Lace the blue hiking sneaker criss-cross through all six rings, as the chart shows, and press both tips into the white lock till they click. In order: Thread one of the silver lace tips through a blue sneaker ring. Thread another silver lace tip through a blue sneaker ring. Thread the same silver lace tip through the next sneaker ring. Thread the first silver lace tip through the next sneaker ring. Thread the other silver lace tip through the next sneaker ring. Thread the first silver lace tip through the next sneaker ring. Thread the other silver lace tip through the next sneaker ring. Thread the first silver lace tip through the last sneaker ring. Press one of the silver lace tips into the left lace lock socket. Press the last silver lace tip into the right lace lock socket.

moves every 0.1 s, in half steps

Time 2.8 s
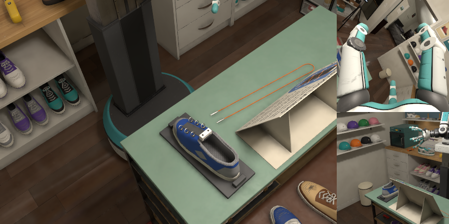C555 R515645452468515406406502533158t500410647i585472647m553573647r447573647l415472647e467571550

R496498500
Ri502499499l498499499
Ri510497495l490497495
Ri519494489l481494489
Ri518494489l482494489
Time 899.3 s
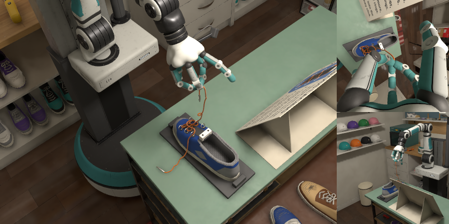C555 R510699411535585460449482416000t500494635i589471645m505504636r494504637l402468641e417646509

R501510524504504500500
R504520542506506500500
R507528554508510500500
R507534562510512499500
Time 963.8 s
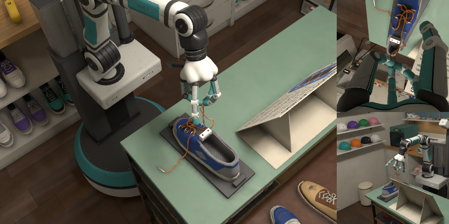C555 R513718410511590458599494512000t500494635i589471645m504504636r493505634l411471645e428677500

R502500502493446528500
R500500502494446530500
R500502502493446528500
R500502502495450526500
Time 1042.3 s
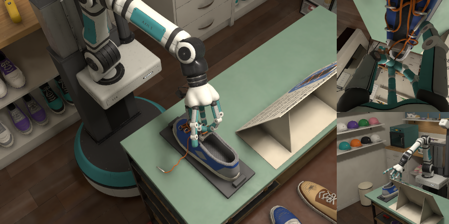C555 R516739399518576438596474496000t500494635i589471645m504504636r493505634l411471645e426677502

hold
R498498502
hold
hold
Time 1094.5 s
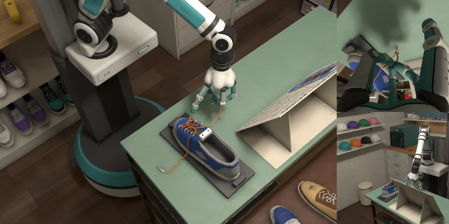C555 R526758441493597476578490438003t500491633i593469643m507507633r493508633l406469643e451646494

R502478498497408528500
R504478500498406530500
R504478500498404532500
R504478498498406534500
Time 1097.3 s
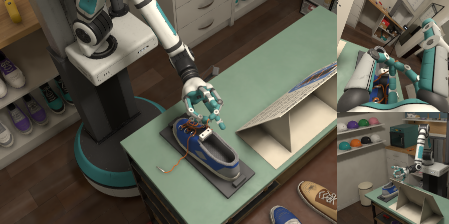C555 R517734405531515406407524472003t500491633i593470643m507507633r494507633l406469643e444643495

R485512483480488495500
R487510489
R492506494496498498500
R494502496
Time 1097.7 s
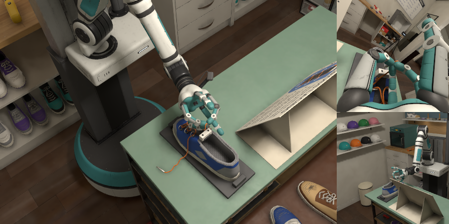C555 R515736403537505407409523465003t500491633i593470643m507507633r494507633l406469643e447645490

R496500498500500500500
hold
hold
R496498500
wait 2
R496500498
R494502498
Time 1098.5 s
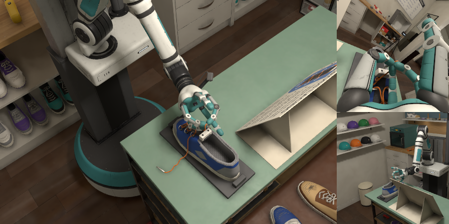C555 R515736402537505407409523465003t500491633i593470643m507507633r494507633l406469643e448645489

R492504498
R492506498
R496506498
R498504500
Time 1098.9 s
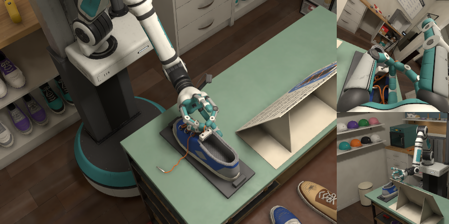C555 R514738402537505407409523465003t500491633i593470643m507507633r494507633l406469643e448646488

hold
hold
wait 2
R498500500
R498502502
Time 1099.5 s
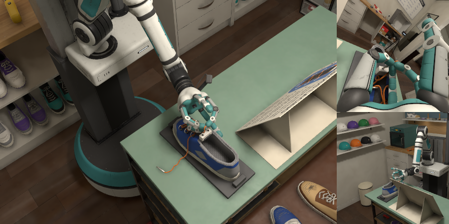C555 R514738402537505407409523465003t500491633i593470643m507507633r494507633l406469643e449646488

R496502502
hold
hold
R498498500
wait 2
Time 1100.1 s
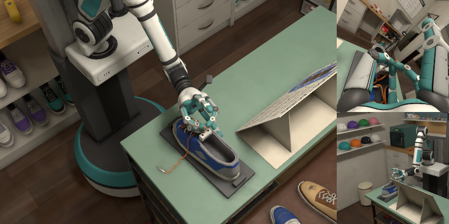C555 R514739402537505407409523465003t500491633i593470643m507507633r494507633l406469643e449647488

R498498500
R500500502
R502500504
R502500506
R502500506
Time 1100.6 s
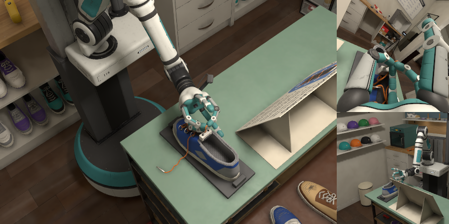C555 R515739403537505407409523465003t500491633i593470643m507507633r494507633l406469643e450647488

R500502504
hold
hold
R498498500
R496498500
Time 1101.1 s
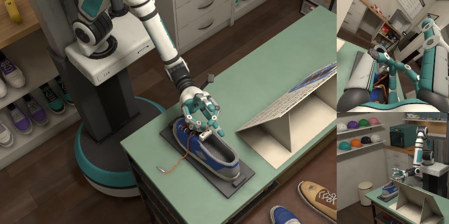C555 R515739403537505407409523465003t500491633i593470643m507507633r494507633l406469643e450647488

R494496498
R492494494t500503498i502500499m496498498r502498498l499500499
R490496493i503499498l497499498
R490498493i504499498l496499497
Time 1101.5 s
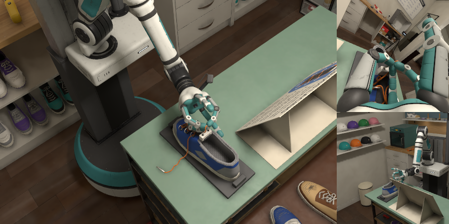C555 R514739402537505407409523465003t500491633i595469642m507507634r494507633l406469643e449647488

R494500494i504499498l496499497
Rl497499498
hold
Rm496497497r503497498
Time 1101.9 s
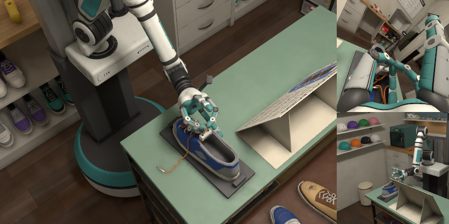C555 R514739402537506407409523465003t500491633i598468640m507507634r494507633l401468640e449647488

Rt500504497i498500501r503497497l502500501
Ri497501502l503501502
Ri496501502l504501503
hold
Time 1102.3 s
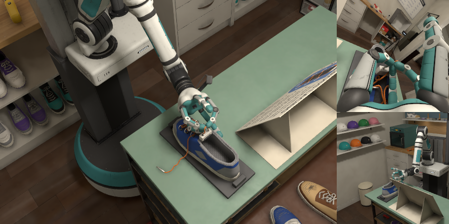C555 R514739402537506407409523465003t500491633i595469642m507507634r494507633l404469642e449647488

Ri498501501l503501502
hold
R498500498
R498502498
hold
R498504498
R498506498
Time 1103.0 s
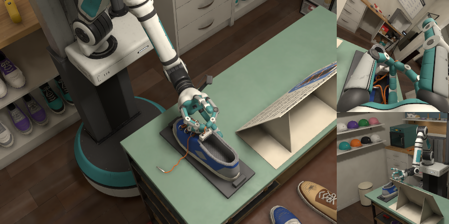C555 R514739402537506407409523465003t500491633i594470643m507507634r495507633l406469643e449647488

hold
R498506498
hold
hold
R498500498
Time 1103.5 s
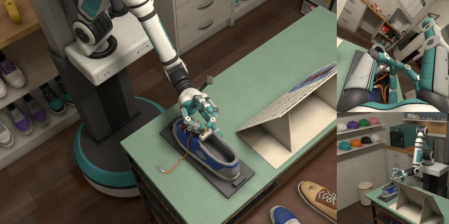C555 R514739402537506407409522465003t500491633i594470643m508507634r496507633l406469643e450647488

R498496500
R500486506498500502500
R503476512498502508500i499500500
R507468520499508520500t500503498i501499500m496498497r502497498l499500499
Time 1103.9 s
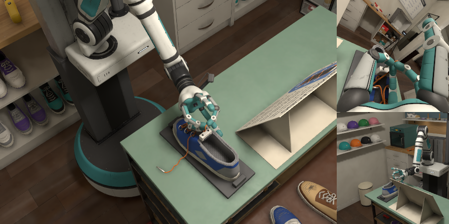C555 R515737403536507407408519466003t500491633i594470643m507507634r495507633l406469643e448645490

R509464526502514534500i503499498l497499498
R514464531504516546500i504499498l496499498
R516464533505516550500t500504497m496497497
R516466535507514552500i501500500r503497497l500500499
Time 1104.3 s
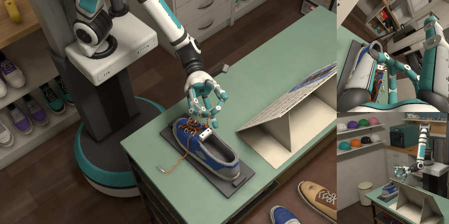C555 R518730409521518404403489476003t500491633i597469641m507507634r494507633l402468641e443642498

R514468533511514552500i498500501l501500501
R509474526510510542500i497501502l502501501
R505482516507506526500l503501501
R500490506503504512500i498501501l502501501
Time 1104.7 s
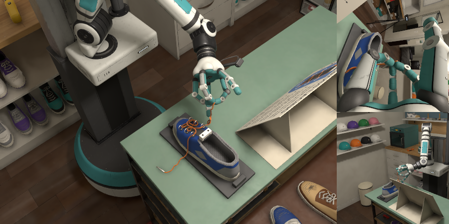C555 R520725415508529404409463482003t500491633i596469642m507507634r494507633l404469642e442641502

R498496502l501500501
hold
R498498500500500500500i499500500l501500501
hold
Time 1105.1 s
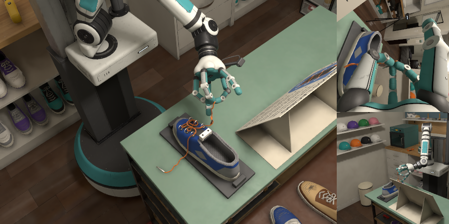C555 R520725415506529405410460482003t500491633i594470643m507507634r494507633l406469643e443641502

Rl499500499
hold
Rl499500499
Rl501500500
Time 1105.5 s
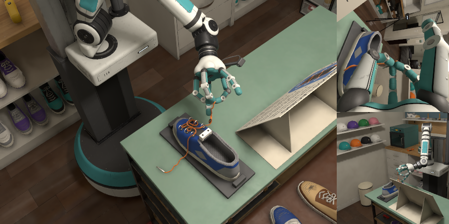C555 R521725415506529405410460482003t500491633i593470643m507507634r494507633l405469642e443641502

hold
hold
R496498500
R496500498500498498500
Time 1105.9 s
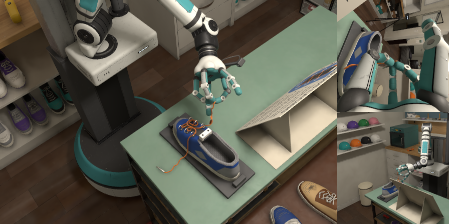C555 R520725415506529405410460482003t500491633i593470643m507507634r494507633l407469643e443641502

R496502494500494494500
R497506486499490488500
R497514474501482478500
R494520466502476468500
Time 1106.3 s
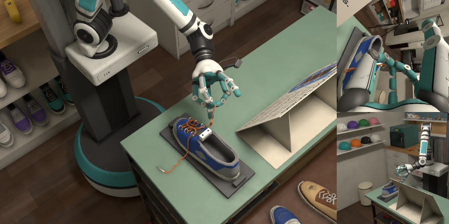C555 R521726413513529405409466477003t500491633i593470643m507507634r494507633l407469643e441641501

R490522468502478464500
R487522473502482464500
R485524475500486462500
R483524477500492462500
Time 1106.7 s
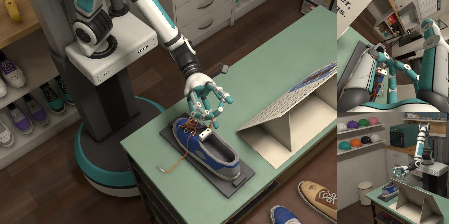C555 R519732406536522409408495462003t500491633i593470643m507507634r494507633l407469643e440641496

R483520483498498466500
R481514489496502470500
R482514491495506474500
R482512493495506476500
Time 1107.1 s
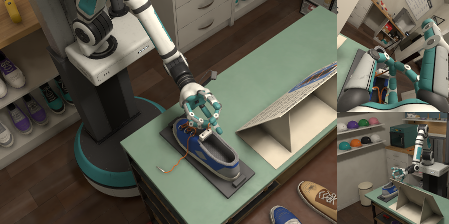C555 R516736402539511409409516463003t500491633i593470643m507507634r494507633l407469643e445644491

R484512495497506482500
R488510497497504490500
R492506498i501500500
R494502498t500503498i503499499m497498497r502497498l497499499
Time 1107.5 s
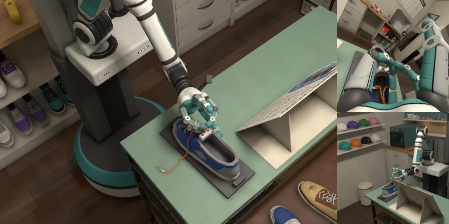C555 R514738402538506408409523465003t500491633i593470643m507507634r494507633l407469643e448646488

Ri504499498l496499498
Ri504499498l496499498
Ri503499498l497499498
hold
hold
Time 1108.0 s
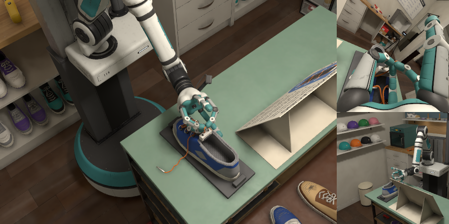C555 R514738401538506408409523465003t500491633i598468641m507507634r494507633l402468640e449646488

R498494502i501499499
R500488504
R508478508500500502500
R515472511500498508500
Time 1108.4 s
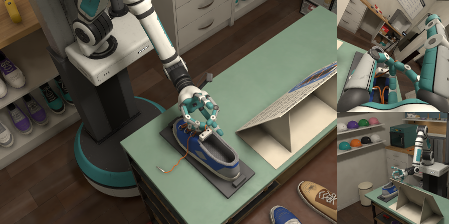C555 R515736402538506408409522465003t500491633i599467640m507507634r494507633l401468640e447645490

R525472515503498516500
R533476518505496522500
R539482516505492524500
R540488508503492522500t500504497m496497497r502497497
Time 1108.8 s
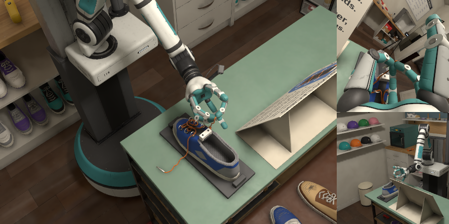C555 R521732406539513409408511463003t500491633i599467639m507507634r494507633l401468640e443642495

R536498492501492514500i499501501l501501501
R531506480498494504500i497501502r503496497l503501502
R523510475498494498500t500503498r502497498l502501501
R515510473500496496500i499500500l501500500
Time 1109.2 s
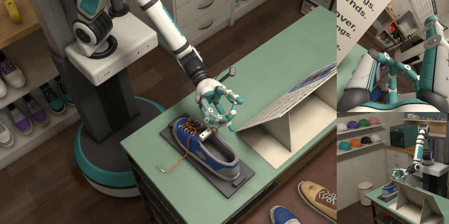C555 R530732403542516411409504458003t500491633i598468641m507507634r494507633l402468641e447644492

R499508474504500494500i501500499l499499499
R485504475505502490500i502500499l498499499
R473504477507504490500
R469502484509506489500i502500499
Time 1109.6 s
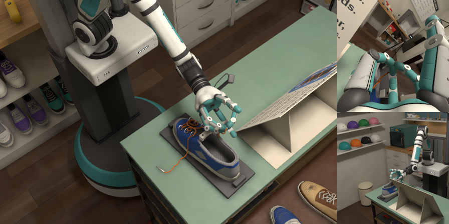C555 R528735397542517411409511459003t500491633i599468640m507507634r494507633l401468640e448645489

R465500488511506487500l499500499
R466500492511506487500
R472500493510504491500
R482498497506502494500
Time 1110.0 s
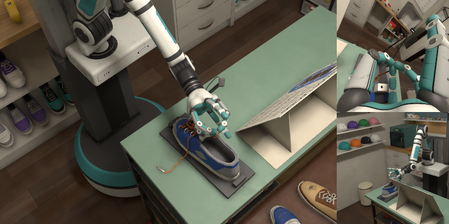C555 R522735395540521411409522464003t500491633i600468639m507507634r494507633l401468639e444644490

R490498499
R496498498500502500500
hold
hold
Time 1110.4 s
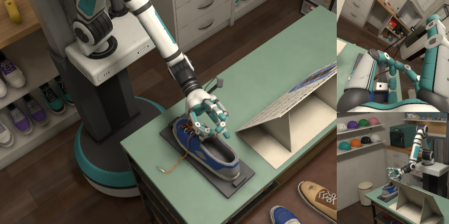C555 R521735394540521411409523465003t500491633i600468639m507507634r494507633l401468639e444644490

hold
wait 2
R494498504
R490498509498500498500
R487496511494500496500
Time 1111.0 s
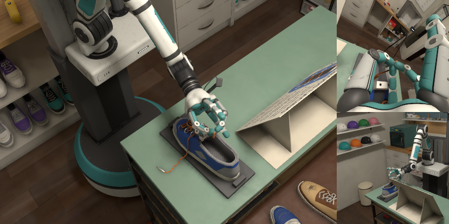C555 R521735395540521411409523465003t500491633i600468639m507507634r494507633l401468639e443644490

R485496515494502496500
R483498517492502496500
R481500517490502497500
R481504515490504497500
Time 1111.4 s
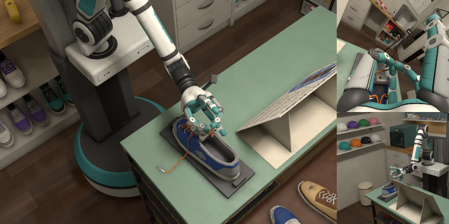C555 R517735399539514409409523464003t500491633i600468639m507507634r494507633l401468639e444644490

R483506513490504497500
R485508511490502497500
R486508509492502496500
R490508505
